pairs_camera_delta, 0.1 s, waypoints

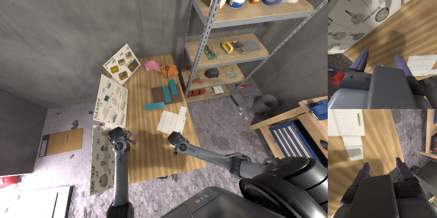R 148 268 870, 40 43 81, 91 -8 -40, 76. L -260 225 824, 0 40 92, 55 -77 34, 76. Base. Camera 1047, 0 -41 -91

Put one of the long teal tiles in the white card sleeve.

R: position x=+0 y=-1 z=+0 rotation rx=-0.1 ry=-0.4 rz=-0.2 | L: position x=+0 y=+0 z=+0 rotation rx=+0.1 ry=+0.2 rz=+0.6 | base forward=+1 left=-62 turn_left=+8.4
